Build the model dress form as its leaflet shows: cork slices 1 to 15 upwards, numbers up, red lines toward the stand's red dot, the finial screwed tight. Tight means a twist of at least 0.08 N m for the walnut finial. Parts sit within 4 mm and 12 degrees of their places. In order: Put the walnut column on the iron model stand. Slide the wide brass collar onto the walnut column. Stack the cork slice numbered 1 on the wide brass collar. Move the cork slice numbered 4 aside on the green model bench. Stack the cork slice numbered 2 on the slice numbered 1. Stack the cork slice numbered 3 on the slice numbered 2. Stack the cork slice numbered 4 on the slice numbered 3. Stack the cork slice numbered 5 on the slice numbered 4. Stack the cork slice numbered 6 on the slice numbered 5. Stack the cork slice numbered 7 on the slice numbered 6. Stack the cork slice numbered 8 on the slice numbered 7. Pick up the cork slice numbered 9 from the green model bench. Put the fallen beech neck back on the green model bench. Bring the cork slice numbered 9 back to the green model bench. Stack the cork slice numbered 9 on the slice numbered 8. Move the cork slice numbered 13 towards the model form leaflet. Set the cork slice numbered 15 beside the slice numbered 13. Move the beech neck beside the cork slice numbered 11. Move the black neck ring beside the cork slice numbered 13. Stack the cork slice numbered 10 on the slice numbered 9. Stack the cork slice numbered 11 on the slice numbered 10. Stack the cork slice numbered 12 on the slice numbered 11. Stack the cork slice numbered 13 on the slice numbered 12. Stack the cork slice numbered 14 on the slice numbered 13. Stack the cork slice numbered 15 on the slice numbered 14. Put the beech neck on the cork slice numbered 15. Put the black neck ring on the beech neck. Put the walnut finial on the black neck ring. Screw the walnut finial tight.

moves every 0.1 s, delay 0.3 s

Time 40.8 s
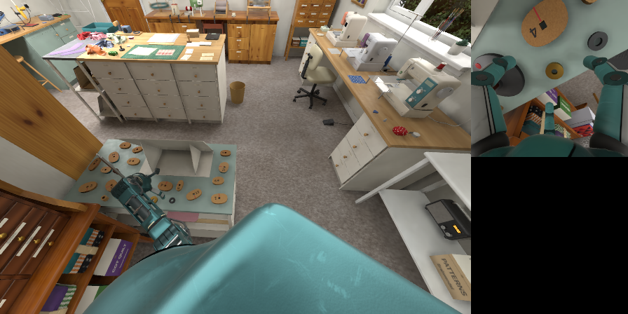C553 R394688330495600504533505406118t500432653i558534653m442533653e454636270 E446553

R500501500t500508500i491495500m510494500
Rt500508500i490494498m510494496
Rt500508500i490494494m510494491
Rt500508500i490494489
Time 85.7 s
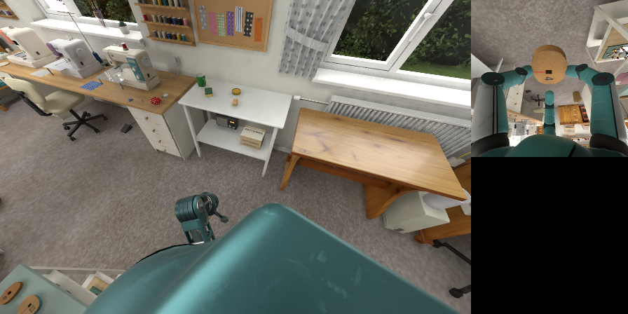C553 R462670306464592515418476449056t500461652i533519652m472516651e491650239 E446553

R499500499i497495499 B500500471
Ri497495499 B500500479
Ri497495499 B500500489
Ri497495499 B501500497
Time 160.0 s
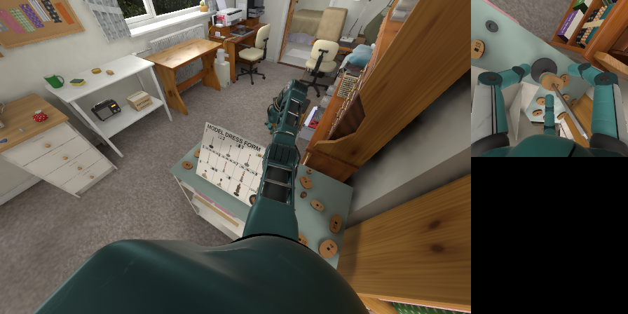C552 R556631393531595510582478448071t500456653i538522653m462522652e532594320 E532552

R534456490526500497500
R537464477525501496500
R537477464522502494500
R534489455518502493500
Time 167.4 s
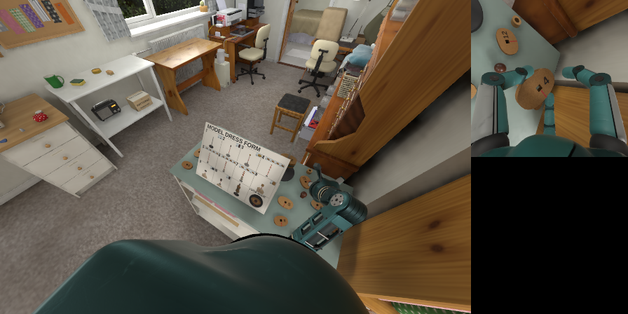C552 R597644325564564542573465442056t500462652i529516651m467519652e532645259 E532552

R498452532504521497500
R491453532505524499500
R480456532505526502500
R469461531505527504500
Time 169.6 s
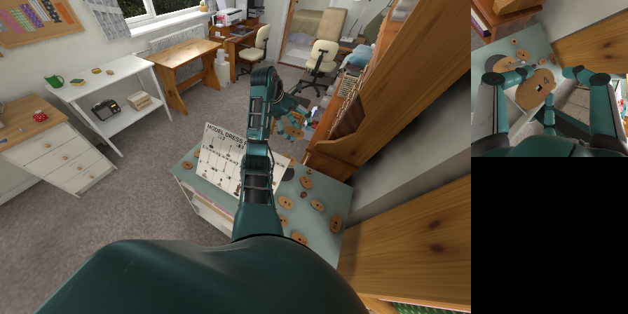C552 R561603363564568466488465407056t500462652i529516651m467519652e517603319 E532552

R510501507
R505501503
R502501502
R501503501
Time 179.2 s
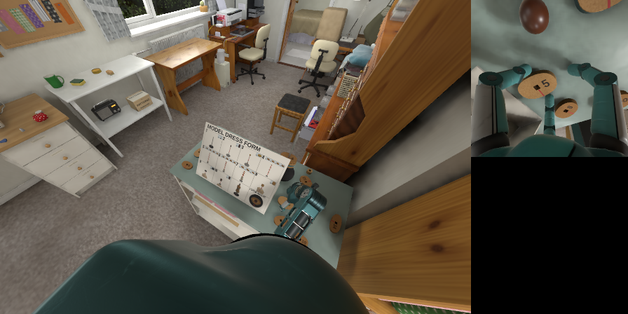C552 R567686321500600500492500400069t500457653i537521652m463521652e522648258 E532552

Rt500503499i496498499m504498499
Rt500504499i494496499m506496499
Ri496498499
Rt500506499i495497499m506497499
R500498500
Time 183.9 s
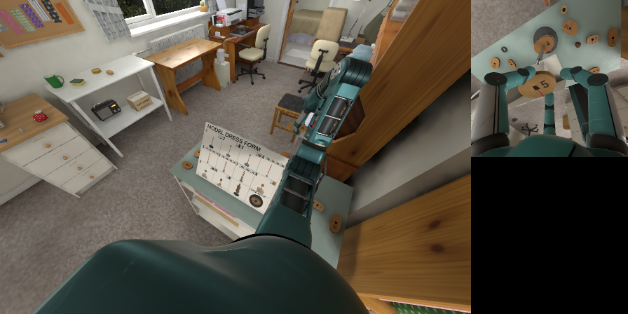C552 R567603364499600501501501400050t500465652i525515651m469518652e547598311 E532552

R510510505502500502500
R506507504502500501500
R503504502
R501503501
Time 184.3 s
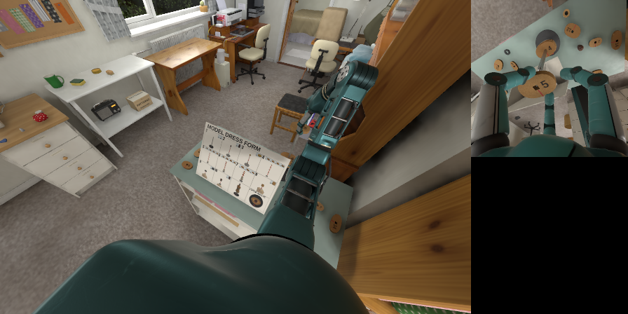C552 R571606366495600503501503400050t500465652i525515651m469518652e550597310 E532552

R501504500m505496499
R500505500m505496499
R500507500m505495499
R500509500m505495498
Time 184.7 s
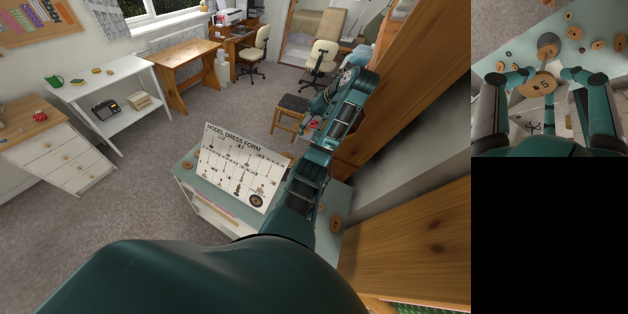C552 R573608368494600505501505400050t500465652i525515651m469518652e551598309 E532552

R500510500m505495498
R500512500m505495498
R500514500m505496499
R500517500m505496499
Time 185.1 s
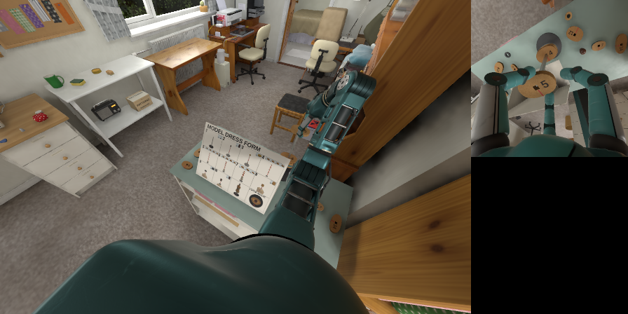C552 R573611368494600505501505400050t500465652i525515651m469518652e550600308 E532552

R500524500m505496499
R500531500m505495498
R500530500m505495498
R500526500500500501500m505495498
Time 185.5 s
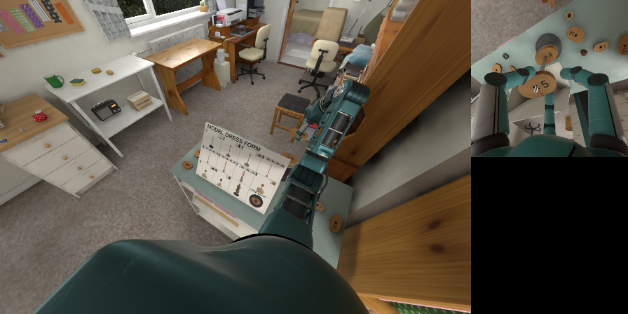C552 R573617368494600505501505400050t500465652i525515651m469518652e549604306 E532552

R500523499502500504500m505495499
R501521499505500508500m505495499
R502514499509500514500m505495499
R502508498511500518500m505495498
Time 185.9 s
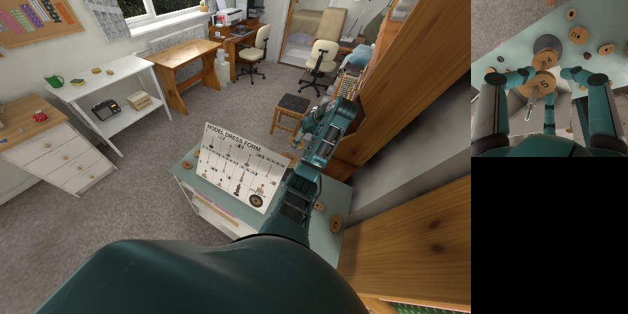C552 R573629368494600504501505400050t500465652i525515651m469518652e547611303 E532552

R502504498511500519500m505495498
R501503499510500517500m505495498
R500500500504500507500m504495499
R500498500497500495500m504495499
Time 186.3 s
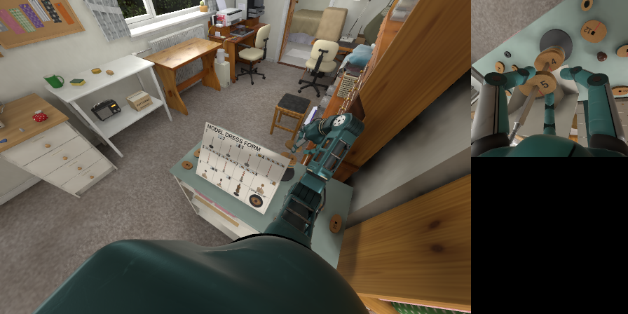C552 R573635368475596515499516401050t500465652i525515651m469518652e551615297 E532552

R499499501494500490500m504495499
R498503501495500491500m504495498
R499512501497500495500m505495498
R500521500m504495499
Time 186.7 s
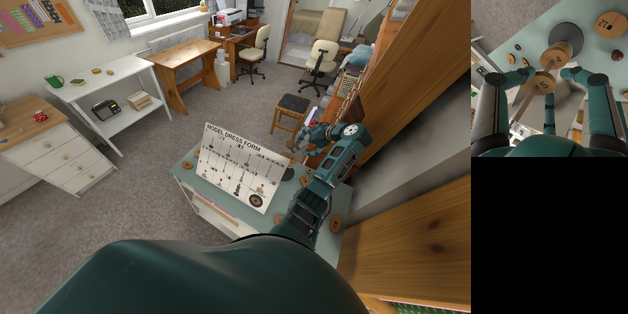C552 R573636368465591521497521402050t500465652i525515651m469518652e553616294 E532552

R500528500m504495499
R500531500m504495499
R500525500m505495498
R500518500m504495498
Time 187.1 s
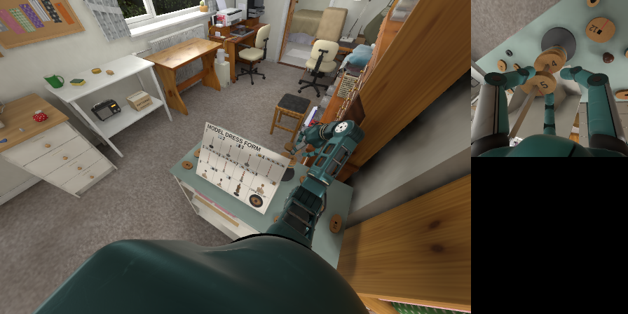C552 R573641368473595516498516401050t500465652i525515651m469518652e550617295 E532552

R500512500m504495499
R500510499m504495499
R500507500m504495499
R500504500m504495499
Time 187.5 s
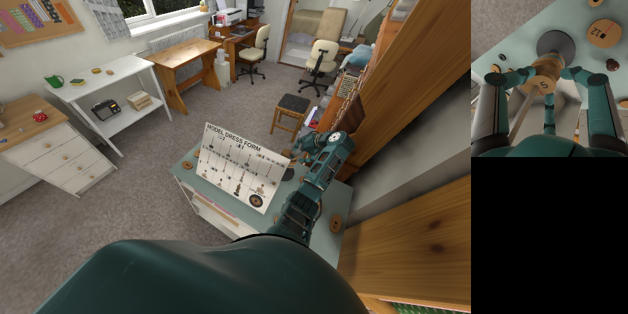C552 R573651368473595516498516401050t500465652i525515651m469518652e549621293 E532552

Rm504495499
Rm504495499
R500500500m504495499
Rm504495498
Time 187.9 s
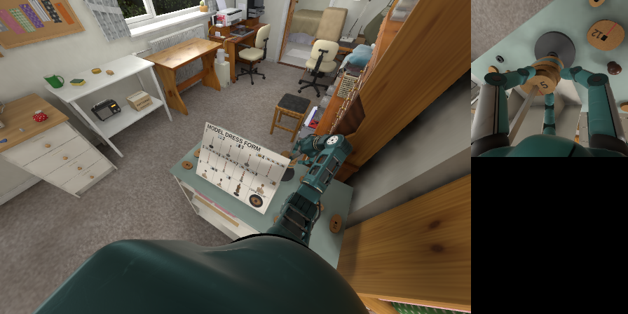C552 R573654368473595516498516401050t500465652i525515651m469518652e548622292 E532552

Rm504494498
Rm504495499
Rt500503499m503496499
Rt500501500m501499500
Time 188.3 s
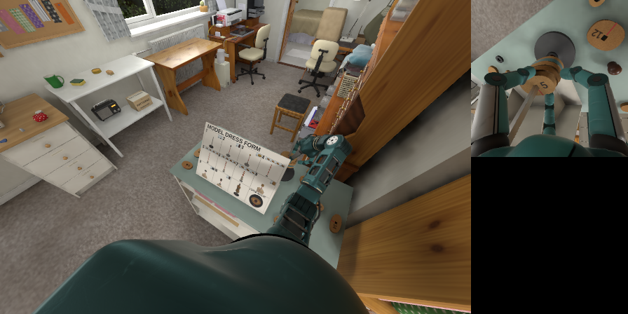C552 R573655367473595516498516401050t500465652i525515651m469518652e548622292 E532552

Rt500499500m499500500
Rt500499500i501501500m499501500
Rt500498500i502501500m498501500
Rt500498500i503502500m498501500
Rt500496500i504502500m497502500
Rt500498500i506504501m498501500
Ri506504501
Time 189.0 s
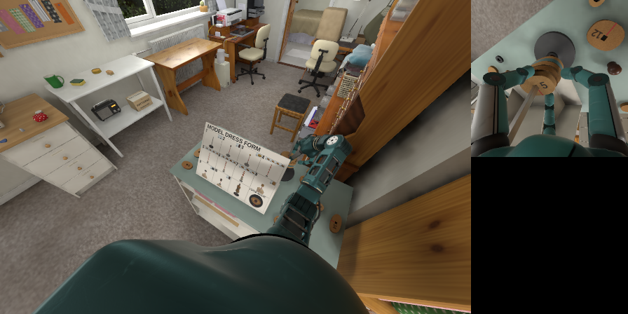C552 R573655367473595516498516401054t500462652i527515651m467519652e548622292 E532552

Ri505503501
Rt500499500
hold
hold
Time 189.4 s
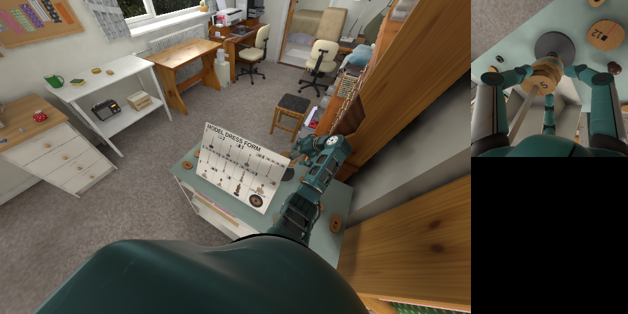C552 R573655368473595516498517401062t500460652i533519652m465520652e548622292 E532552

R500497500t500498500i503502500m498501500
R500494500
R502491499
R507488496
R519481489
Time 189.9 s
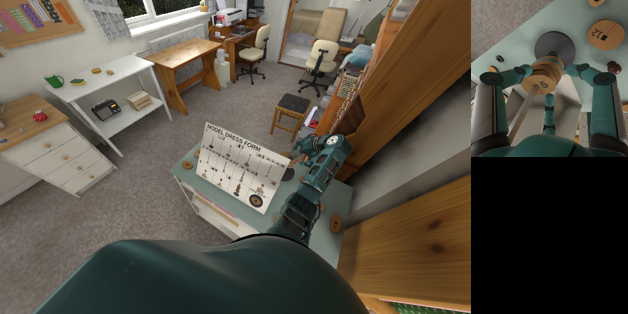C552 R573654367473595516498516401066t500458652i536521652m464521652e548622292 E532552

R529474484501499500500t500503500i498499500m502499500
R523461489504495499500i497498500m503498500
R511450498507490499500t500505499i494497499m506497499
R501443504509485498500t500501500i499500500m501500500
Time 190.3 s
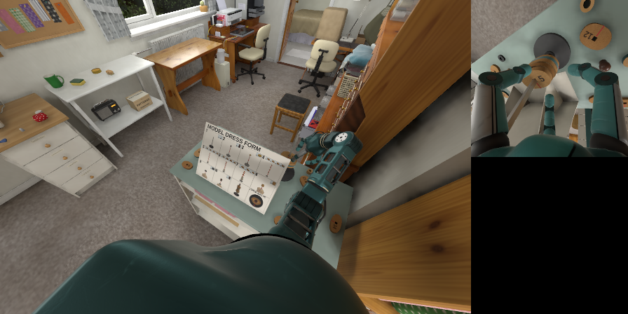C552 R579647364473595517498517401068t500457652i537521652m463521652e551620292 E532552

R495440505511483496500i500500501
R492439505512482495500m498501501
R490439504512481494500t500499500
R486440503513480492500
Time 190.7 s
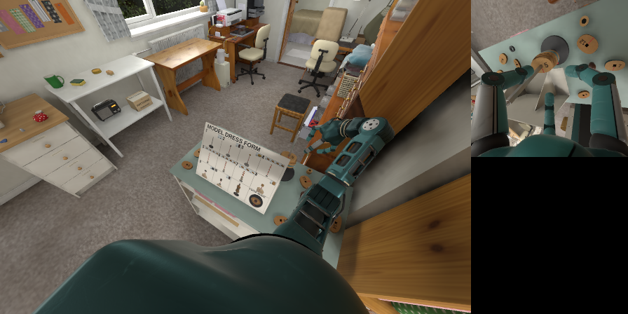C552 R583626364473593523515528405061t500461652i534519652m467519652e559610294 E532552

R482441504514479491500
R478443505514478490500
R474445506514478490500
R470448507515478490500
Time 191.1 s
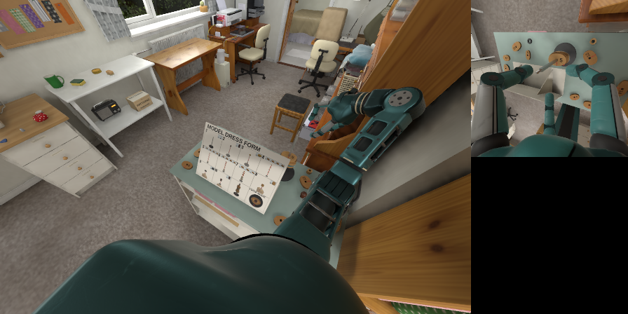C552 R578599366475591533545541420063t500460652i534520653m465520653e564599298 E532552

R466451510516478490500
R461455513516479491500
R457460515515480493500
R453466518515482495500
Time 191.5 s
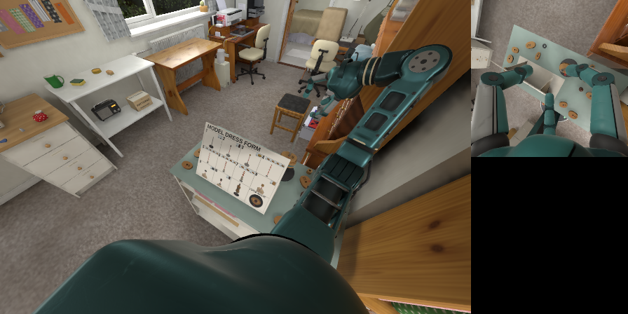C552 R564573370476585547576546454063t500460652i534520653m465520653e564584304 E532552

R451472521514484497500
R449479524513486499500
R448485526511489502500
R447491527509491504500
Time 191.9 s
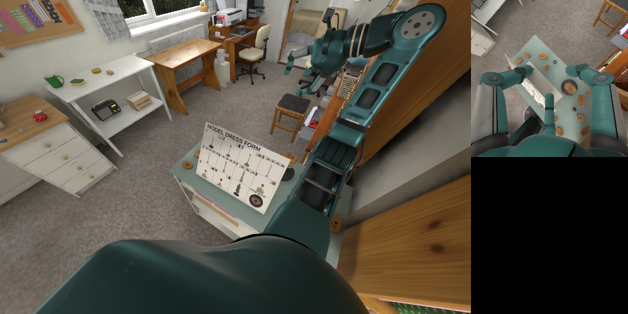C552 R547559376471577556588545484063t500460652i534520653m465520653e559578310 E532552

R446497528507493505500
R446504528505495505500
R447509528504497506500
R448516527502499507500
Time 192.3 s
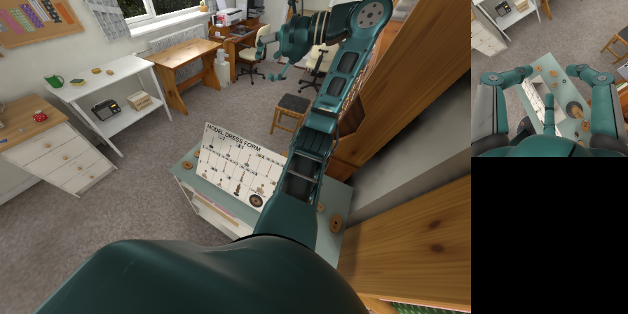C552 R524553388459567562587548505063t500460652i534520653m465520653e547576318 E532552

R449521526500500506500
R451526524498501505500
R452531522497502505500
R453536519496503504500
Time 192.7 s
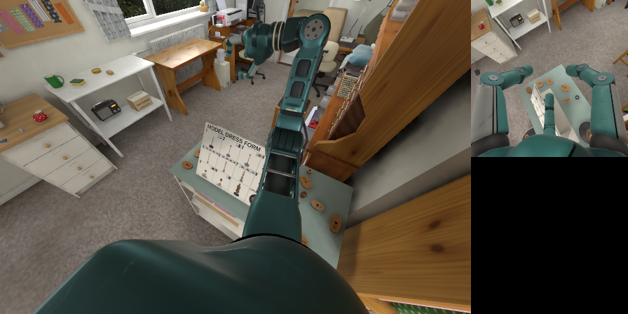C552 R501558399451561562582556510063t500460652i534520653m465520653e533581323 E532552

R455539516495504503500
R458541513494504503500
R459544510494504502500
R461546506493504501500
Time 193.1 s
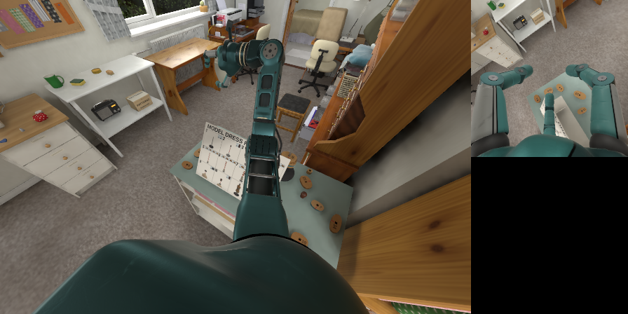C552 R481572409449562561579561504063t500460652i534520653m465520653e519589324 E532552

R463548502493504500500
R465550499493504499500
R466551497493504499500
R469552494492504499500
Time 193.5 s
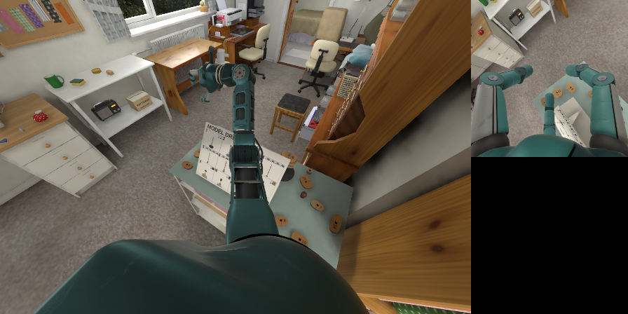C552 R463591412451566557578563493063t500460652i534520653m465520653e507597322 E532552

R471553490492503498500
R473553487492503497500
R475553485492503497500
R477553482491503498500
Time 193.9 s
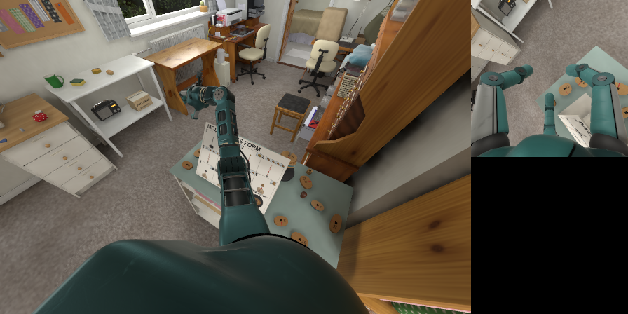C552 R448617410456574550578559480063t500460652i534520653m465520653e496608316 E532552

R479553479491503498500
R481553476491503497500
R483552474490502497500
R486551471489502498500
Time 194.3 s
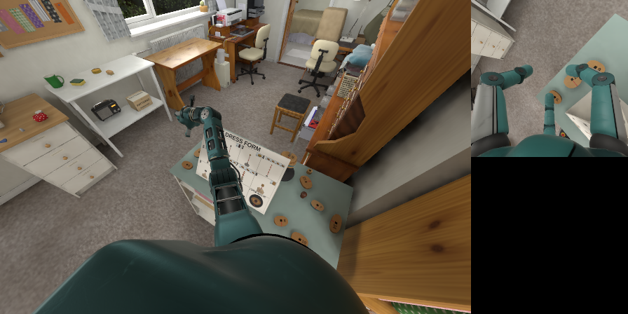C552 R439637403461581543579554471063t500460652i534520653m465520653e491614311 E532552

R488549470488502499500
R491541474489502500500
R494530480491502500500
R497520487494501501500
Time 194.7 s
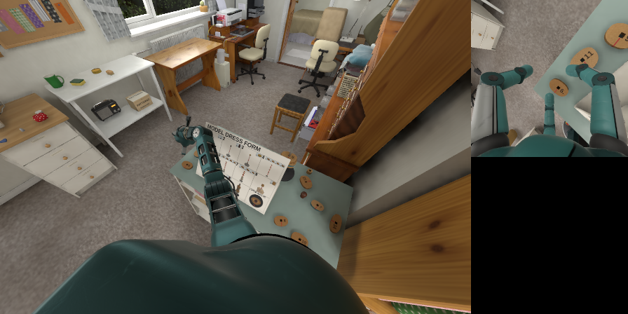C552 R432660391465588531580545460063t500460652i534520653m465520653e487621305 E532552

R498512493497500501500
R500506498
R500502499499500500500
hold
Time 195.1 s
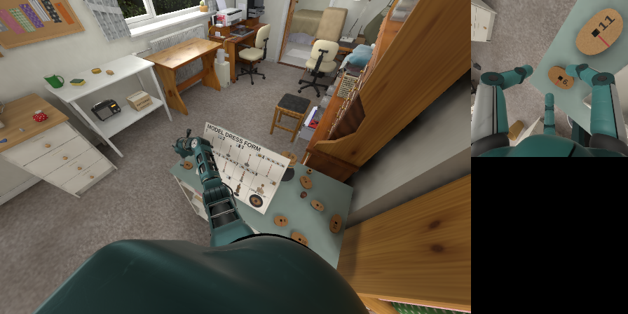C552 R430672383465591522579541454063t500460652i534520653m465520653e486625301 E532552

hold
hold
R497508499500499500500
R494517498
R494520499
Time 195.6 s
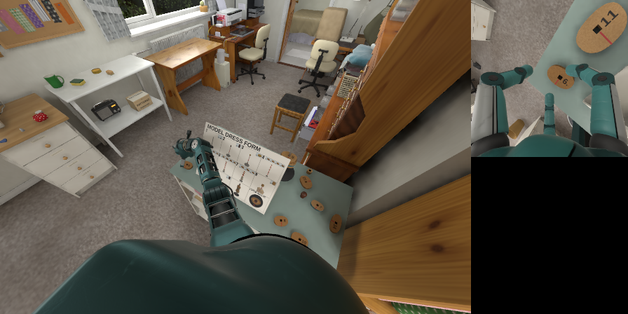C552 R430673383465591521578541453063t500460652i534520653m465520653e486625301 E532552

R496518501
R497515502
R498510502
R499506501
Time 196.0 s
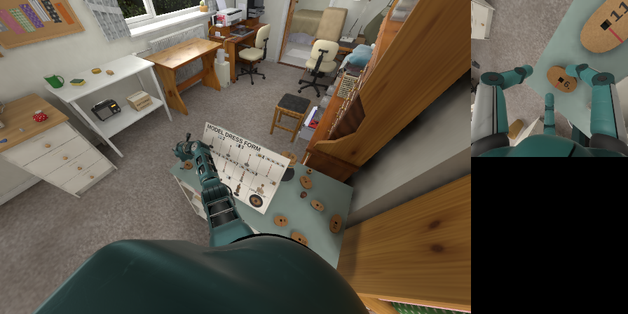C552 R428679382465591520579540454063t500460652i534520653m465520653e485623302 E532552

R499504500
R499502500
R500502500500499500500
hold
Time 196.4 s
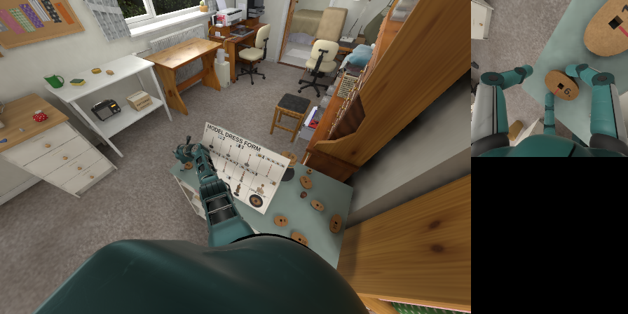C552 R427684383465591520579541454063t500460652i534520653m465520653e484620304 E532552

Rt500502500i497499500m503499500
Rt500508500i493496500m507496500
Rt500511500i489494500m510494500
Ri494496500m507496500
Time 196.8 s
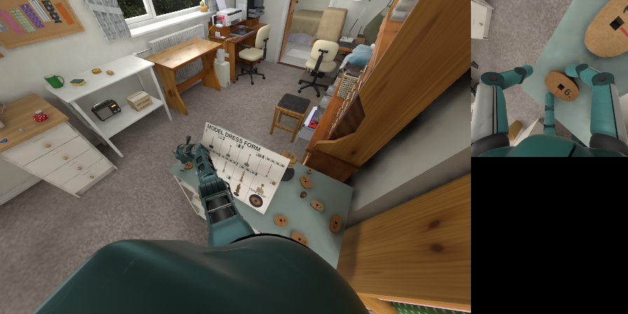C552 R426684384465591520579541455063t500460652i534520653m465520652e483619305 E532552

Rt500501499i496498498m504498498
Rt500499499i495497497m505497497
Rm505497498
hold
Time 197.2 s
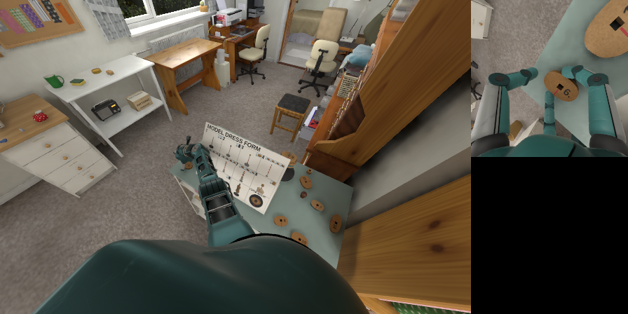C552 R426684383465591520579541455048t500470652i528516653m471517653e483619305 E532552

hold
hold
hold
hold
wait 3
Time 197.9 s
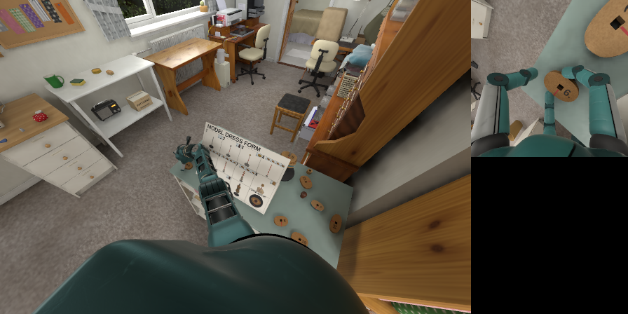C552 R427684383465591520579541455048t500469651i528516652m471517652e483619305 E532552

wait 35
R500499500
R500496500
R500492500
R500487500
R500483500
R500482500
R500483499
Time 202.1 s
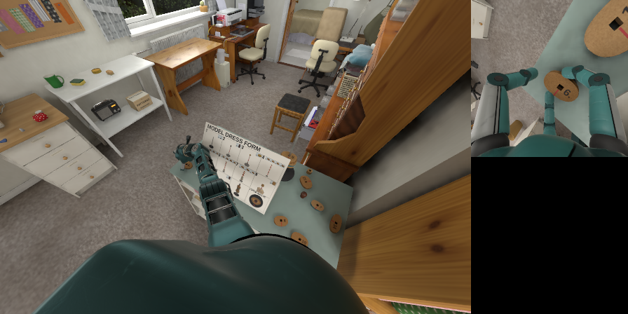C552 R427683383465591520579541455048t500469651i528516652m471517652e484620304 E532552

R500487500
R500492500
R500495500
hold
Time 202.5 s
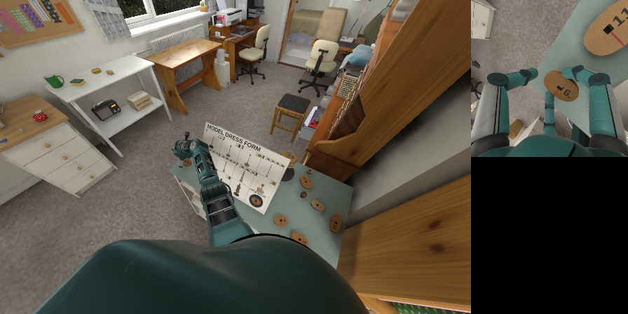C552 R427675383465591520579541455048t500469651i528516652m471517652e484622302 E532552

R500500500
hold
hold
hold
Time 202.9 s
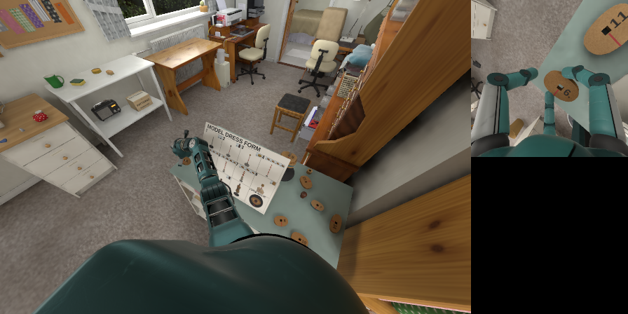C552 R426673383465591520579541455048t500469651i528516652m471517652e484623302 E532552

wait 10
R500487503499501501500
R499473507497501501500
R501457512495501501500
R503447513494502501500
R507441513494502501500
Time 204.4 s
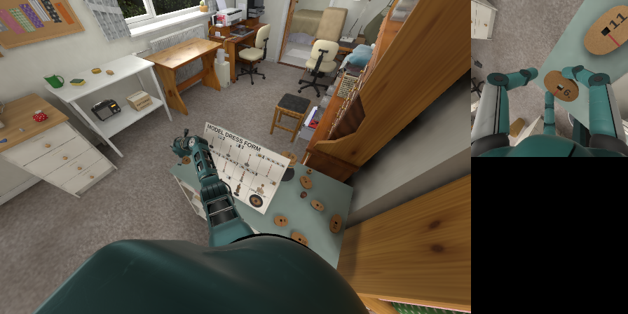C552 R426669384464591519579541453048t500469651i528516652m471517652e484622302 E532552

R512441511493502501500
R519442510494501501500
R524444508496500501500
R531448507497498501500
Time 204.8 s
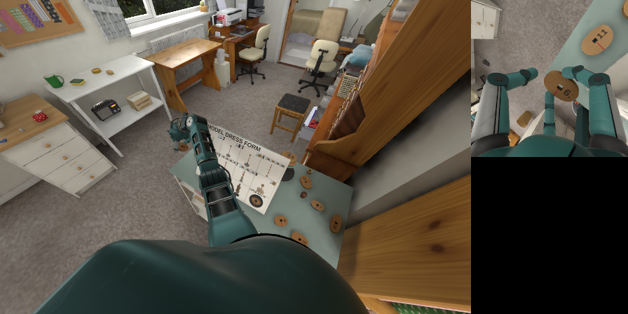C552 R428647389463592512577538448048t500469651i528516652m471517652e484613310 E532552

R537453506498496500500
R544459505500495500500
R549465505502494500500
R553472505503493500500
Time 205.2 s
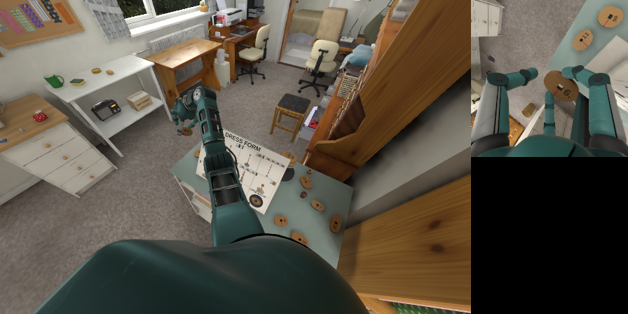C552 R440624392462592507577536447048t500469651i528516652m471517652e488602318 E532552

R556476505504493500500
R558481505505493500500
R559485505505494500500
R559489503505496500500
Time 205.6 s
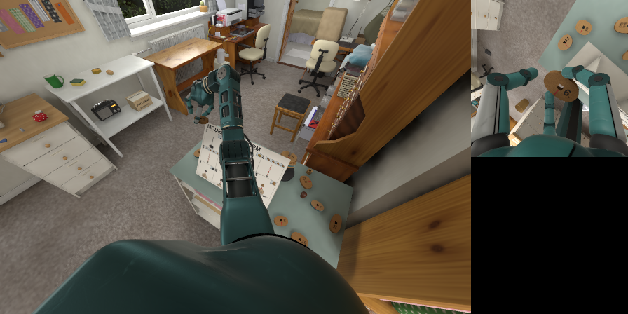C552 R461610395461592507581538455048t500469651i528516652m471517652e500593323 E532552

R560490502505497499500
R561493501504498499500
R561495501504499500500
R561498498503501500500
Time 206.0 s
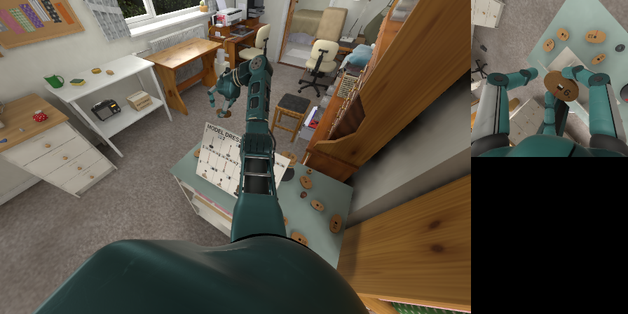C552 R486604396461591511584541465048t500469651i528516652m471517652e515588325 E532552

R560498496503502499500
R560500494502504499500
R560502491500505499500
R559504488499506499500
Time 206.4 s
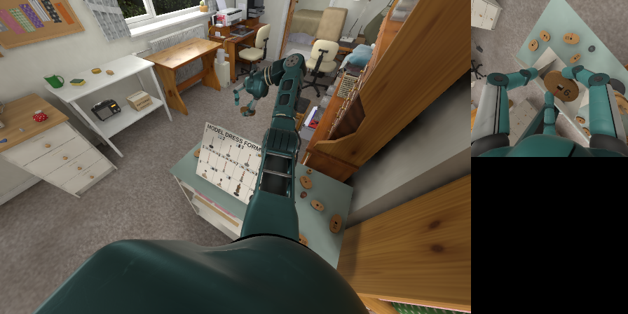C552 R513602396461591516585542467048t500469651i528516652m471517652e530583323 E532552

R556504486498507498500
R547504486497506498500
R535504487497505499500
R521503490
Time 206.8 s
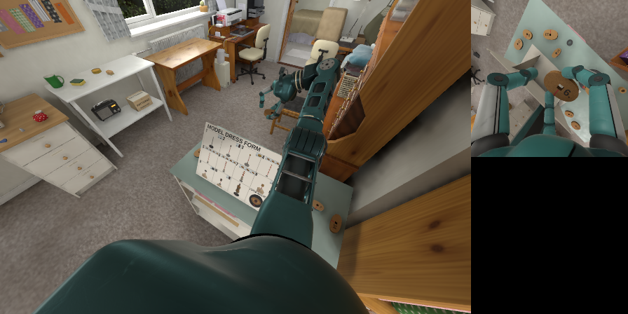C552 R538603392463591520582542461048t500469651i528516652m471517652e544579319 E532552

R512502494499502499500
R505501497
hold
R500500500
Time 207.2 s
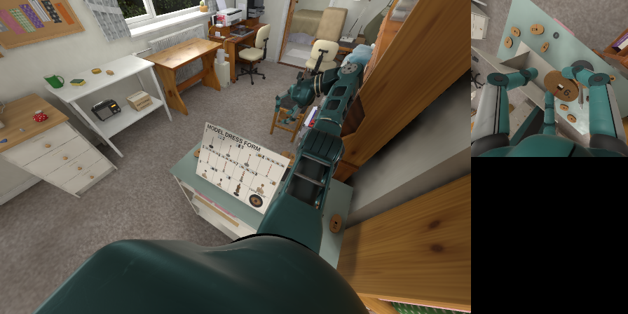C552 R552604387466592519580539455048t500469651i528516652m471517652e552577315 E532552

hold
hold
hold
hold
